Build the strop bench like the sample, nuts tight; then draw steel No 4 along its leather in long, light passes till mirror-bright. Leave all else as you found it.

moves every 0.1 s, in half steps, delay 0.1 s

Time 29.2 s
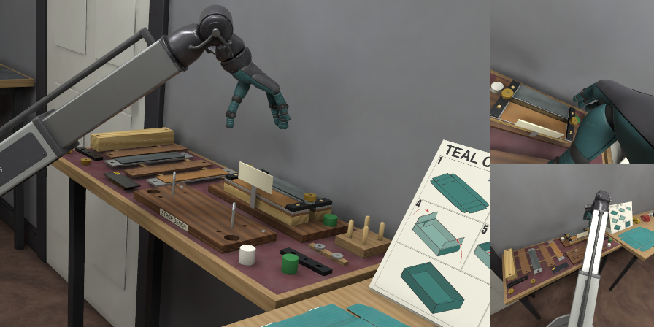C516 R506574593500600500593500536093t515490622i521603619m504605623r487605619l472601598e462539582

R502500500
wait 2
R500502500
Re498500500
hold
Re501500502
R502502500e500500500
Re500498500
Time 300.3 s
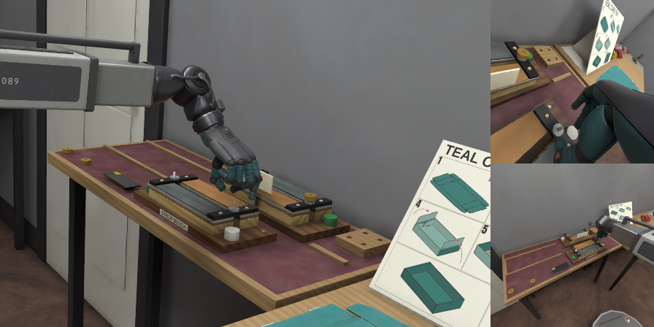C516 R498604563503600504585500447078t518498622i521599620m505582624r491532578l482532570e451552558

Rt499492500i502505499m502523499
Rt498497500
Rt498500500i501502500m500501500
R492500508500492502500t498505500i500497501m500495500
R478502523500482502500t499509500i500493502m500491500
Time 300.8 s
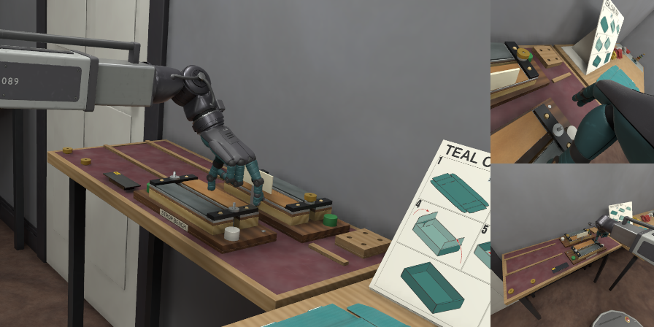C516 R497604563502600504585500447093t516491622i524603619m507603623r491532578l482532570e450552558

R461502540500472500500t500510500i500491503m500490500
R450504551500464500500t500511500i500491503m500489500
R437504560500458500500t500511500i500492502m500489500
R430504565500452500500t500511500i500491501m500489500
R423504565500448502500t500509500i500490501m500489500
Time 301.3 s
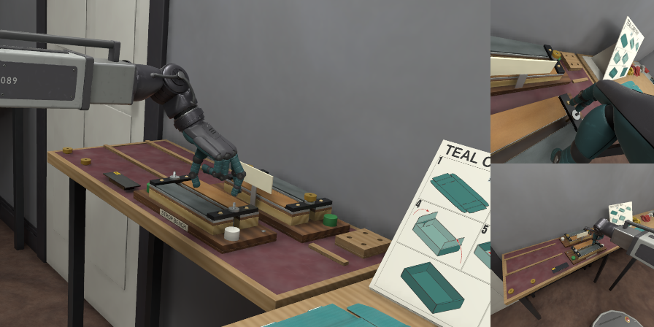C516 R484604576501600503597499476067t515507622i524591623m506587623r491532578l482532570e435552561

R420506564500448502500t500506500i500489500m500489500
R420506564502448500500t500505500i500489500m500489500
R418506564502448500500t500505500i500491500m500495500
R418506564501448502500t500506500i500496500m500496500
R420504564500448502500t500507500i500496500
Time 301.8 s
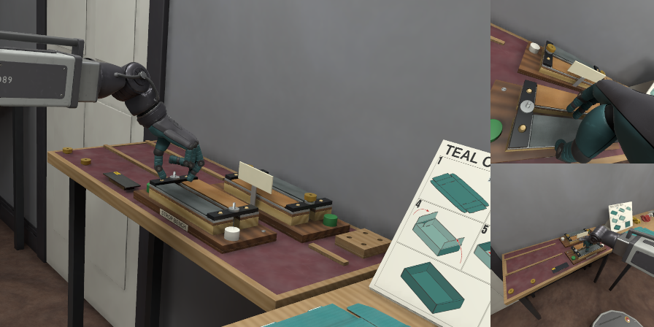C516 R462606594500600502597499524042t515517622i524575623m506573623r491532578l482532570e418553564

R423504567500448502500t500499499i500497499m500497499r500499499
R424504569501448502500t500499500i500498500m500500499
R426504572501448502500t500502500i500499500
R427504574501448502500t500503499i500501500m500499500
R431504577501448502500t500501500i501500500m500501501
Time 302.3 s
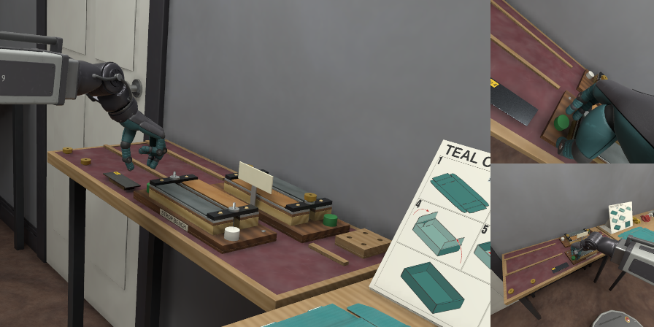C516 R441607612499600501575500566036t515521622i524572623m506571622r491531578l482532570e408554571

R434504580502450500500t500501500i500501500
R437504583502450500500t500505500i500498500m500499500r500500499l500501500
R439506586501450502500t500502500i500499500m499500500r500501500l500501501
R443504587501450502500m500501500r500501500
R443504587501452502500m500501500r499500500
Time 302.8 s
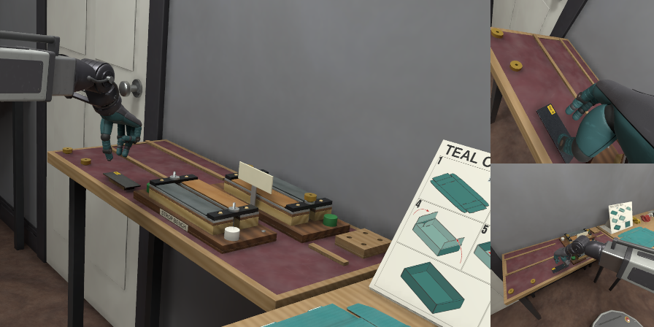C516 R422608634499600500537500593032t515524622i524571623m506571623r491532578l482532570e405555587

R444504589501452502500r500499500
R446504589500452500500
R446504589502452500500
R446504589501452502500r500500499
R446502589501452502500
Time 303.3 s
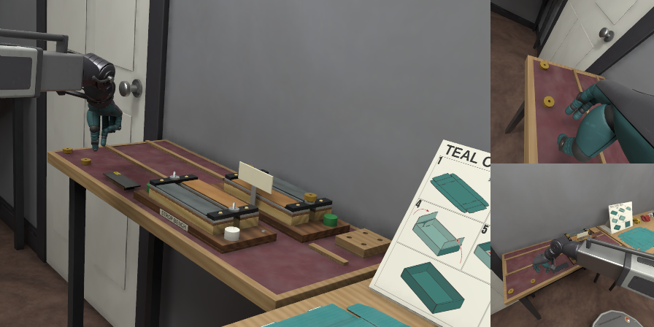C516 R407610658500600499493501600033t515523622i524571623m506572623r491531579l482532571e403557611

R444502589502452500500
R443504585502452500500
R444504581501454502500
R451504570501460502500
R458506557502466500500
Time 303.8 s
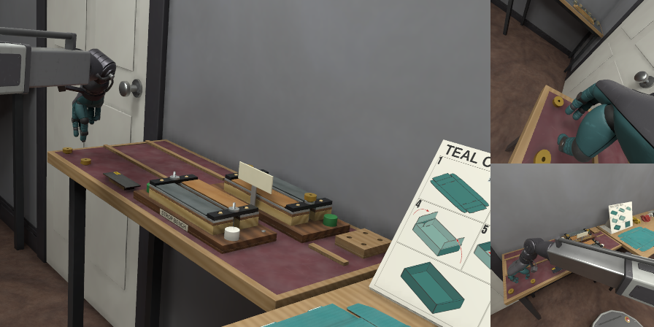C516 R391611681500600499452500588033t515523622i524571623m506572623r491531579l482532571e400558637

R472512538500476500500
R484518523500486502500
R491514510
R498504501502498500500
R502498499
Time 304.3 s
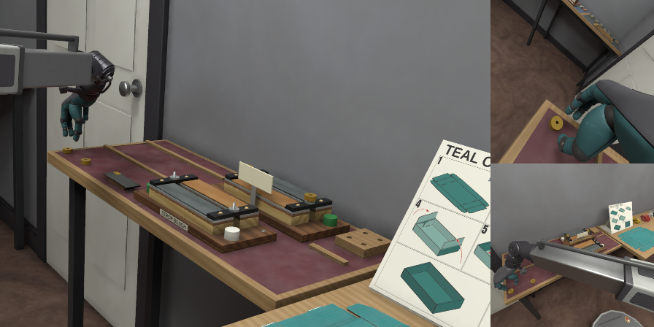C516 R385614688500600499439500579033t515523622i524571623m506572623r491531579l482532571e398561645

hold
hold
hold
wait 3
R495510503
R488524505
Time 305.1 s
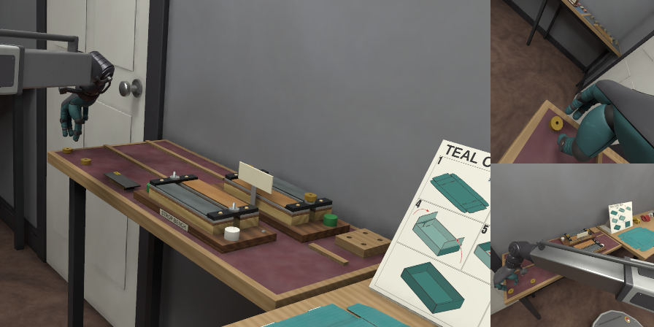C516 R385615689500600500438500579033t515523622i524571623m506572623r491531579l482532571e398562645

R486536505
R491540502
R496534501
R500522500
R502512499
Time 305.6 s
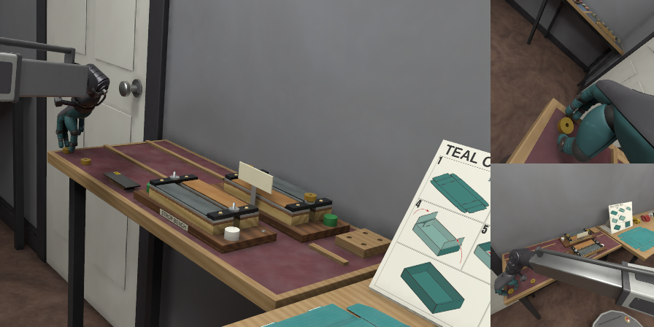C516 R382624690500600500438500579033t515523622i524571623m506572623r491531579l482532571e396569646

hold
hold
Rt500502500i500499500m500498500
Rt500505500i500496500m500495500
Rm500495500
Rt500504500i500496500m500495500
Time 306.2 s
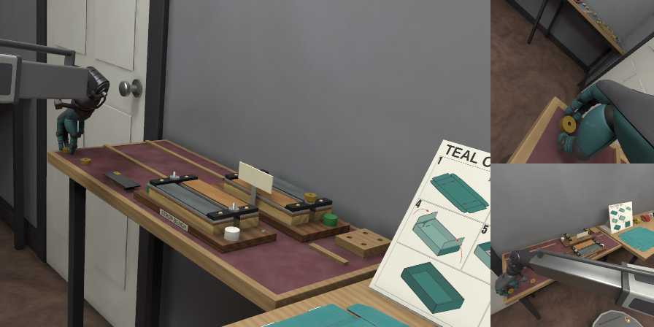C516 R382625690500600500438500579026t515527622i524568623m506568623r491531579l482532571e396570646

Rt500504500i500496500m500495500
Rt500504500i500496500m500495500
Rt499500500i500498500m500499500
Rt500507497i499497499m500497498r500499498l501500499
Rt501514495i499494498m500494497r500499496l501499496
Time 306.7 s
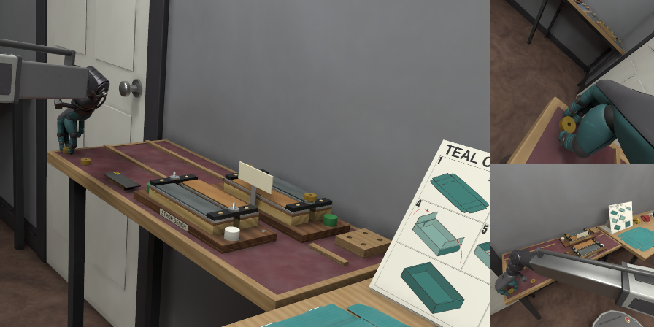C516 R382624690500600500438500579021t515529622i524565623m506564623r491531578l482532570e396570646

Rt502519493i498492498m500492496l502499496
Rt502517494r500499496l502499496
Ri499491498m499492497r500499496l502500496
Rr500499496l501499496
Rr500499496l501499496
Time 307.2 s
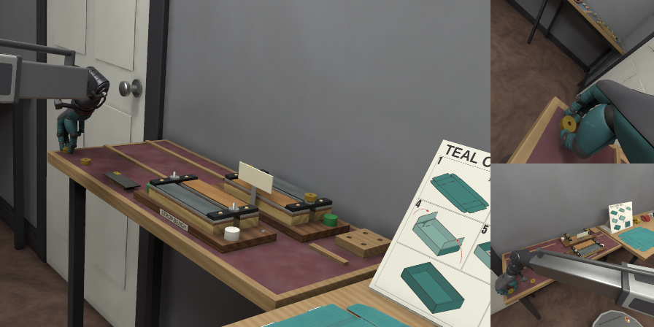C516 R382625690500600500438500579018t515531621i524565623m506563622r492530573l484531563e396570646

Ri498491498r500499496l500499496
R502496499
R505486495r500499496l500500497
R511476488500496500500r500499496
R527474474500492500500
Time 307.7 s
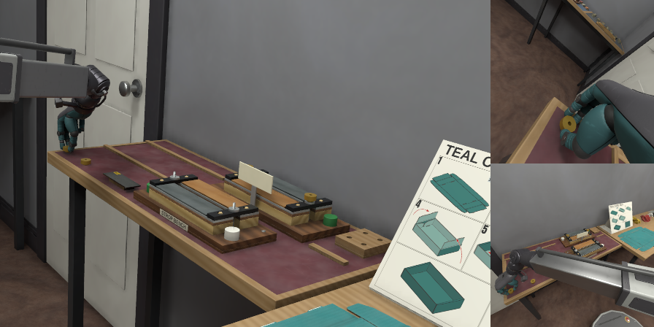C516 R383622689500600500437500578018t515531621i524565623m505563622r492528568l483530558e397568645

R545478460500488502500r500500496l500501499
R559480445500482502500
R571482433498480500500
R578482427498478500500
R581482426500476500500
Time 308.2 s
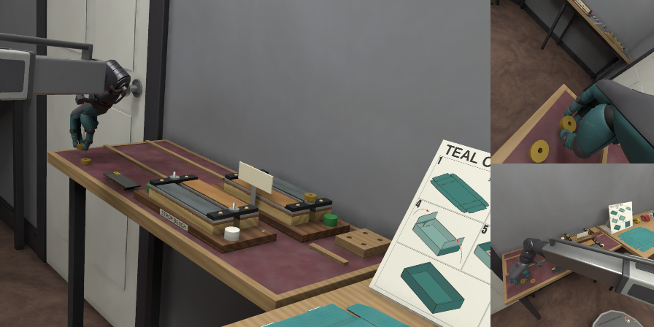C516 R399617674500600500426500567018t515531621i524565623m505563622r492528565l483531557e413563635

R581484426500476500500
R581484426498476500500
R581484426498476500500
R581484426498476500500
R581482426498476501500
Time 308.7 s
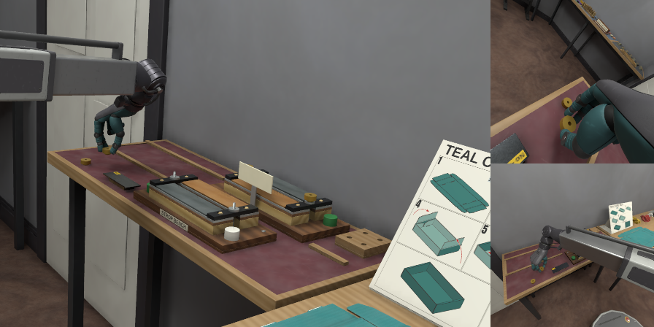C516 R420613654500600500413500549018t515531621i524565623m505563622r492528565l483531557e433559622

R581482426498476501500
R581484426498478500500
R581484424498478500500
R581484424498476500500
R581484426498476500500
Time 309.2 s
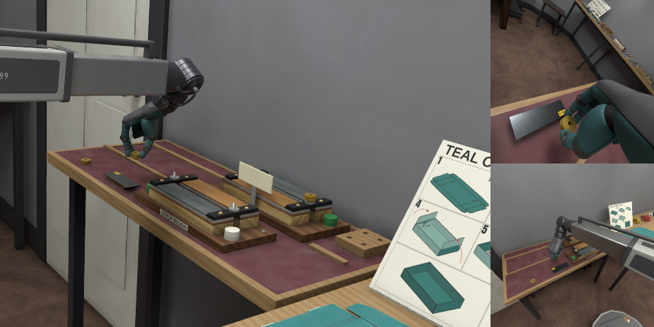C516 R441608634499600500404499529018t515531621i524565623m505563622r492528565l483531557e453556610

R578484427498476500500
R576484431500478500500
R565486440498480500500
R554488450498484500500
R540492463498488500500
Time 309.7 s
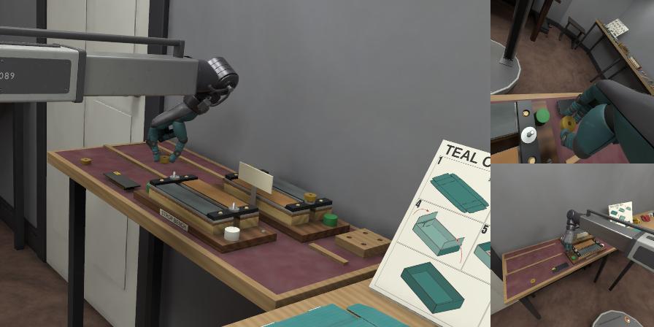C516 R459604617499600500401499511018t515531621i524565623m505563622r492528565l483531557e469552600

R529494474498492500500
R516496486
R505498495
hold
Rt501515495i499490498m501493498r500501498
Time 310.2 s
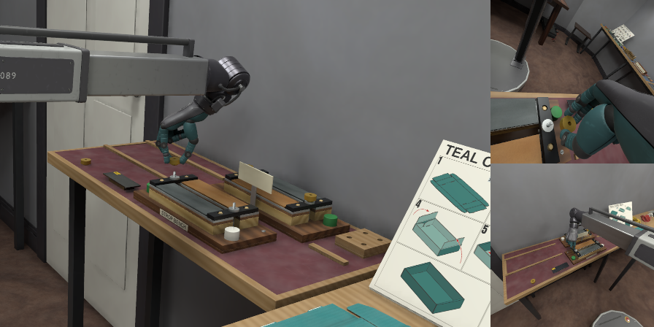C516 R463603614500600499400500507018t515531621i524565623m505563622r492528565l483531557e473552598

hold
hold
R500500498
hold
hold
hold
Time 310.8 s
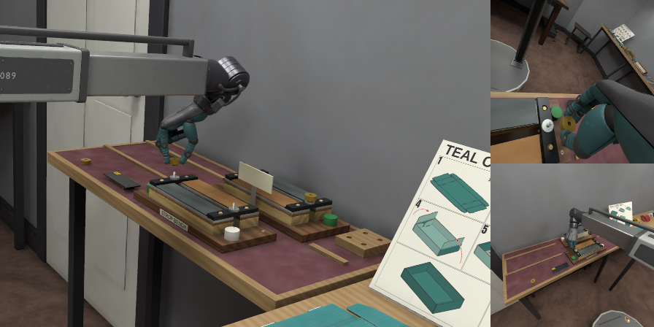C516 R463604614500600499400500507018t515531621i524565623m507564623r492529564l483531556e473552599

R501500496
R502500492501500502500
R503502488
R503502486499500504500
R503502486499500504500t503515495m499492497
R505500487501500504500
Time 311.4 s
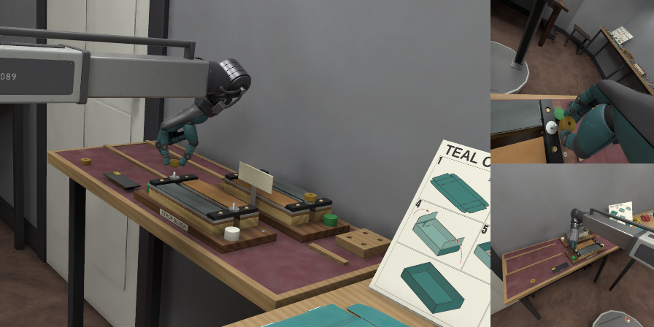C516 R463604611497600499400497507018t515531621i524565623m507564623r492529564l483531556e474553596

R503500486501500504500
R503504488499500504500
R502506490
R504508493500500502500
R501506494
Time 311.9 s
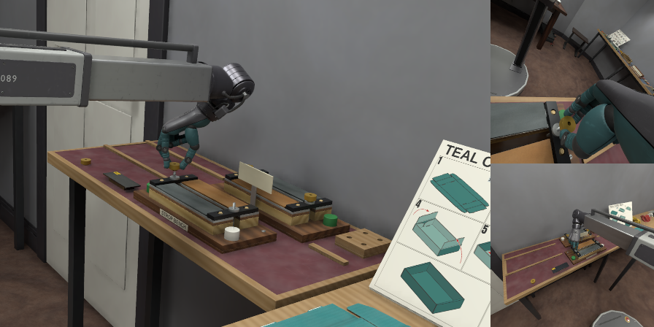C516 R463605609494600499400494508018t516531621i524565623m506563623r492529564l483531556e475555594

R501504496
R502502499
R502502499
R502502499
R502502499
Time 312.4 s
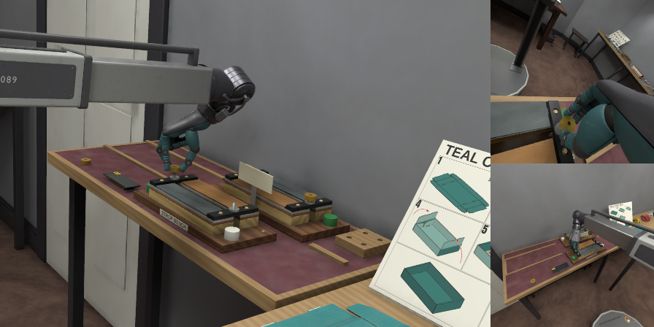C516 R463606608494600499400494507018t516531621i524565623m506563623r492529564l483531556e476556594

R500502498
hold
R500500500
R500502498
R500504498
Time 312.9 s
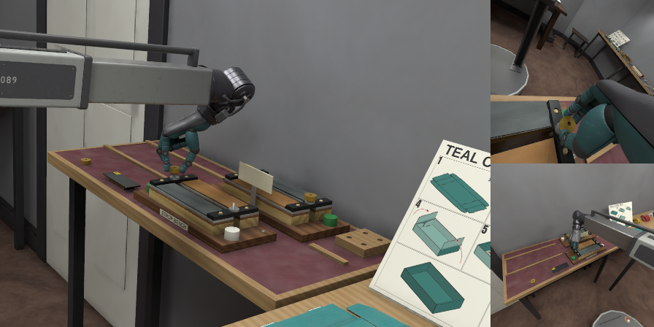C516 R463607608494600499400494507018t516531621i524565623m506563623r492529564l483531556e475556594

R500504498
R500504498
R500504498
R500504498
hold
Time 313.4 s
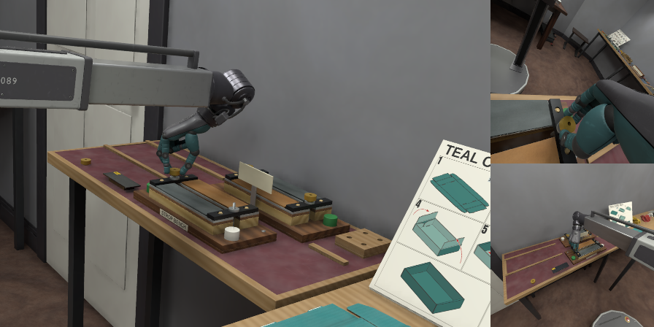C516 R463608608494600499400494507018t516530621i524564623m506563623r492529564l483531556e475557594

R500502498
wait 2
R499502496501500494500
R498502493501508488500
R498502493500546492500
R499502496499586498500
R499502496500608500500
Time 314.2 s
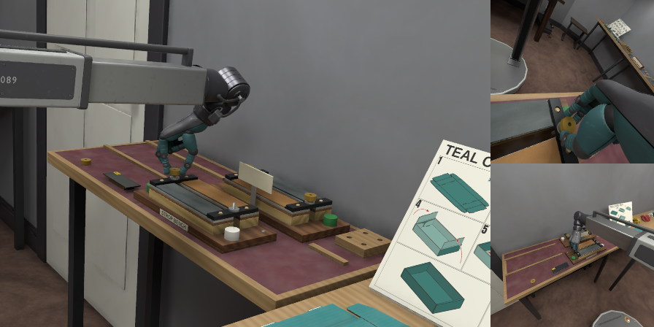C516 R463608608500600500404500529018t514530622i524563623m506562622r492529564l483531556e471556585

R499502496500614500500
R499502496500614500500
R499502498500614498500t506517495m500494498
R499502498500614498500
R499502498502612499500
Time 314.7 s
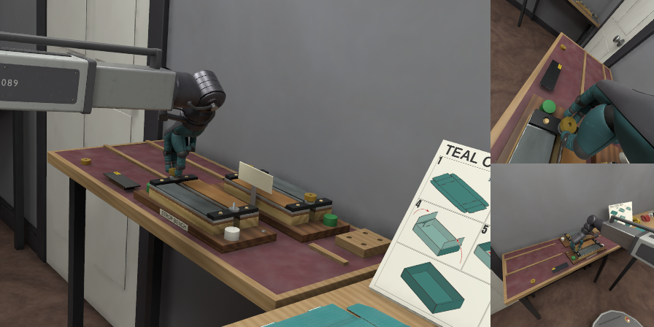C516 R463608608500600499477501597018t513530622i524563623m506563623r492529564l483531556e451555566

R499502498500612498500
R499502498500612498500
R500502500500608498500t506515495i498490497m500492497
R500502500500604498500
R500502500500606498500
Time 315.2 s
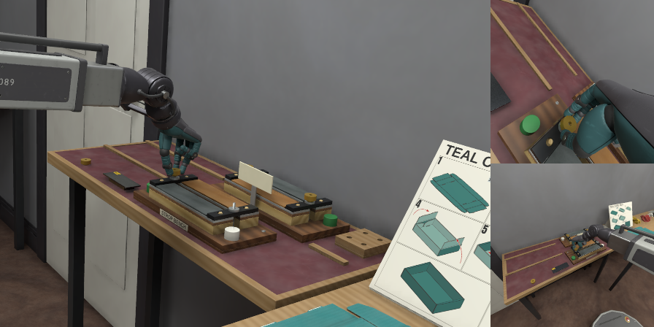C516 R463608608499600499570502571018t515531622i524565623m506564623r492529564l483531556e428555569

R500502500500610498500
R502502500498612500500
R502502500498612500500
R502502500499614498500
R502502500498614500500
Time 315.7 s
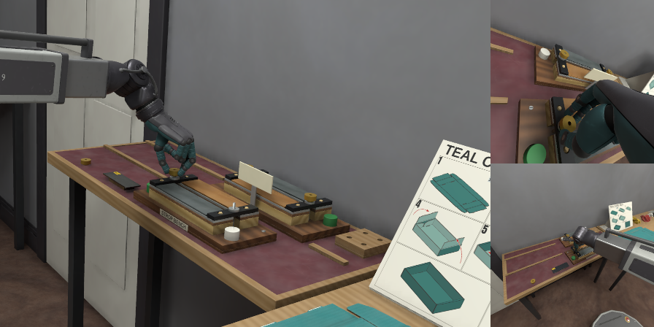C516 R463608608499600500598501478018t516531622i524565623m506563623r492529564l483531556e422555592

R504502501498614500500
R504502501498612501500t502513496i498491498m500494498
R504502499498608501500t501506498i499496499m500498499
R504502499498596501500t500501500i500501500m500501500r500500501
R504502499500528502500t501500500r500500501
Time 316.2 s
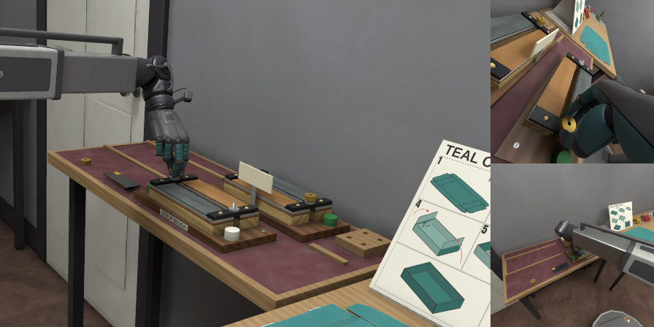C516 R463608608500600500533500406019t516530622i524565623m506563623r492529564l483531556e438556613

R504502499500446502500t501500500i500502500m500501500r500500499
R500500498500400500500t501500500m500501500r500500499
R500500500500388500500t500498500i500503500m500502500
R500500500500386498500t500496499i500504500m500504499
R500500498502388499500t500496499i500502500m500503500
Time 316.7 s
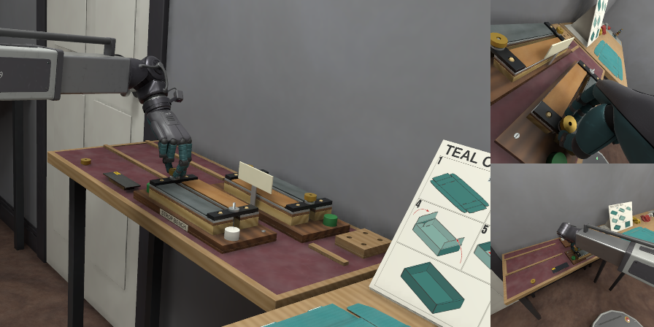C516 R463609608499600499581501441025t517527622i524568623m506566623r492529565l483531557e425556598

R500498498502388500500t499497500m500503500r500500503l500500503
R500498498502388500500t499499500r499501507l500500504
R500498498502390499500i500501500r499501505l500500509
R502498499504392499500m500501500l500500505
R502498499504394501500r500501503l500501508
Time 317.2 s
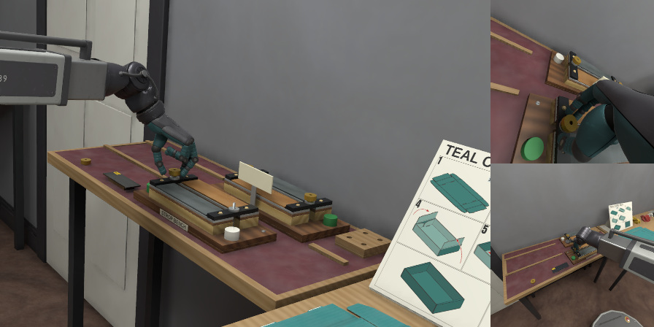C516 R462609608499600498592502539031t516524622i524570623m506570623r492530571l483531563e425555573

R505498497504396501500r500501503l500501506
R505498497504396501500r500501503l500501506
R504498499504392501500r500501503l500501502
R504498499504390501500l500501502
R504498499503388503500r500500502l500501502
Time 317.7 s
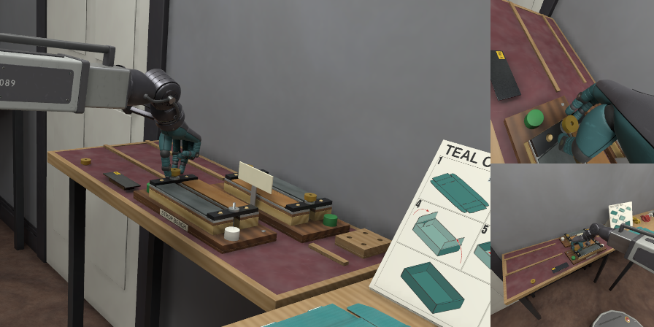C516 R462609608501600498518502598031t516524622i524571623m506570623r492531577l482532569e445556564

R504498499501388502500
R504498499501386502500
R505498497500388502500
R504498499499388504500
R504498499499388504500
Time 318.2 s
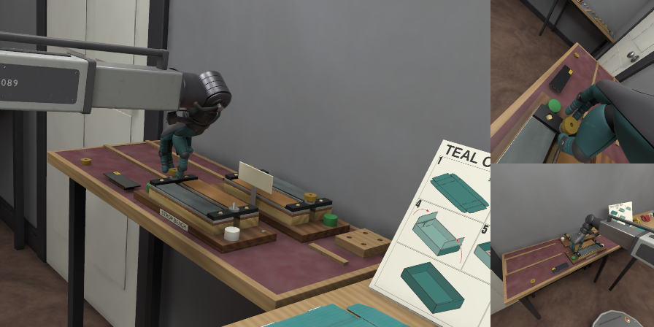C516 R463609607502600500425501566031t516524622i524571623m506570623r492531578l482532570e468556579

R504500499499388504500
R502498499500412502500t499503500i500499500m500497500
R502498499498456501500t499504500i500495500m500495500
R502498499498512501500i500492500
R502500499498568501500t500504500i500497500m500495500
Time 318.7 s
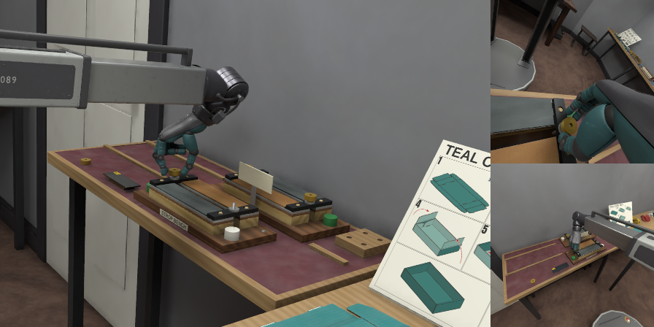C516 R463609608500600500400500502026t515527622i524568623m506567623r492531578l482532570e472556593

R500500498500600500500t500498500i500496500m500496500
R500498498500612500500t501503499i499500500m500498499r500500499
R500498500502614500500t501510497i499496499m500495497r500499496l501499497
R500498500502614500500t502517495i499493498m500492496l502499496
R500498498502612499500i499493498r500499496
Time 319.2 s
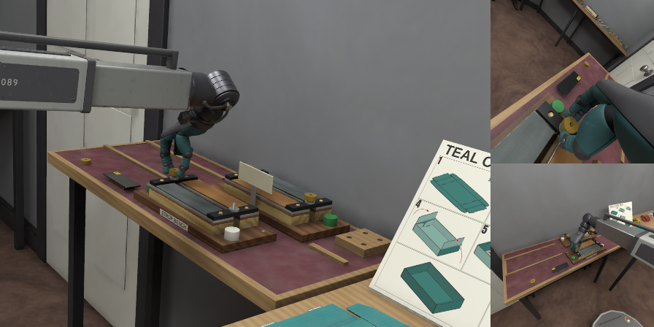C516 R463609608500600499442501581020t515530621i523563623m506565622r492531576l482532569e460556571

R502498499500612498500t502515495i499493498m499491497r500499496l502500496
R502498499500612498500r500499496l501499496
R502500499500614498500m499490497r500499496l501499496
R502498499502612499500r500499496l501499496
R502498499502606499500i499492498r500499496l501500496
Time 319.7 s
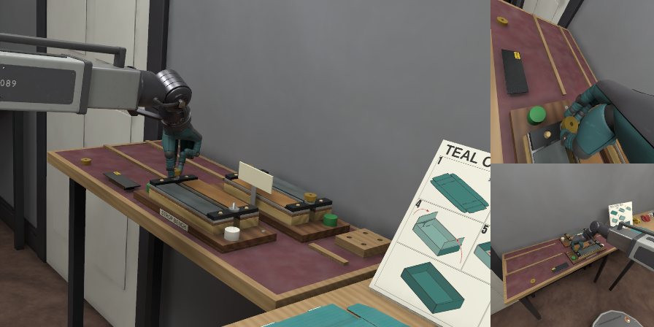C516 R463609608499600498541502591018t515531621i523563622m506565623r492529571l483530562e435555565

R502500499500604498500t500513495r500499496
R502500499499604498500r500499496l500500498
R502500499499608498500t500513496r500500496l500500498
R502500499499610498500
R502498499498612500500
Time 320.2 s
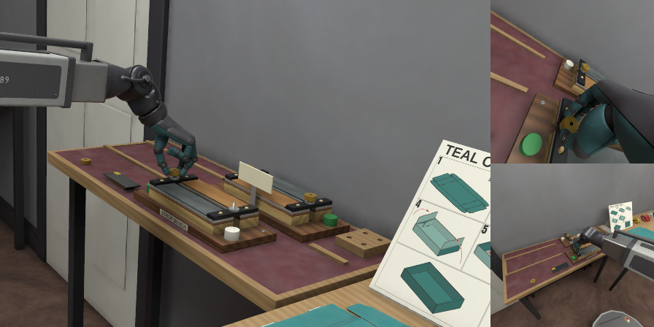C516 R463609608499600500598501518018t516531621i524563622m506565623r492528566l483530558e422556582

R503498497498614500500r499500497l500501500
R503500497498614500500
R503500497498612501500
R501500496498612501500t499515495
R501500496498612501500
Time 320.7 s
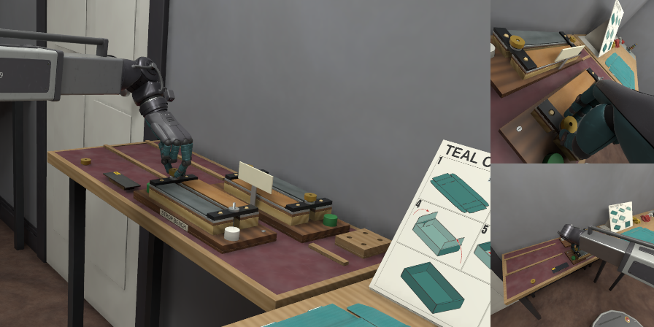C516 R463609608500600501564501423018t516530621i524563622m506564623r492528564l483531556e431556608

R501500496498596501500t499510497i499496499m500495498r500500499
R501498496498556501500t500502500i500499500m500499500r500500499l501500500
R499498498500518502500t501500500i500501500m500501500r499500500l501500500
Rt501500500i500501500r499500500l500500501
R500500498t500500499i500501500m500501500r500500499l500500501
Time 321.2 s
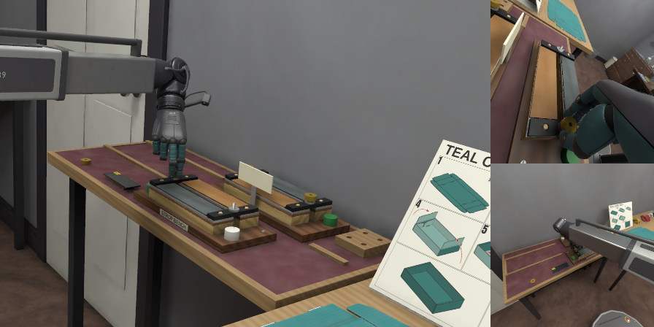C516 R463609608500600500513500401021t516529622i524564623m506565623r491528564l483531556e442556614

Rt499499500i500501500m500501500r501500500
R502500499500500500500t499497500i500503500m500504500
Rt499497500i500503500m500503500
R502500499500482500500i500502500
R502500499500440500500i500502500m500502500r499500503l500499505
R500500500500404500500i500502500r499502506l500499507
